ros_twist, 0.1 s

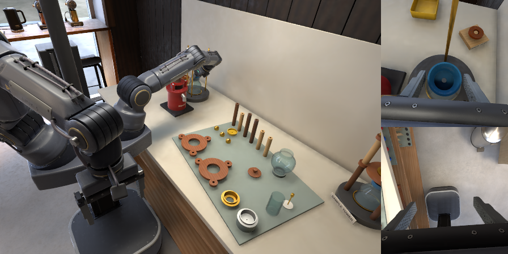R 510 -57 318, 0 0 -100, 0 -100 0, 110. L -251 773 135, -63 -11 -77, -16 99 0, 71. Base. Camera 851 -121 781, -63 50 -60, 60 80 4

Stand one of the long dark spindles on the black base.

right_twist: {linear: {x: 0.000, y: 0.000, z: 0.000}, angular: {x: 0.00, y: 0.00, z: 0.00}}
right_gripper: {position: 0.110}
left_twist: {linear: {x: 0.040, y: 0.007, z: 0.129}, angular: {x: 0.00, y: 0.00, z: 0.00}}
left_gripper: {position: 0.071}
cmd_vel: {linear: {x: 0.000, y: 0.000}, angular: {z: 0.00}}
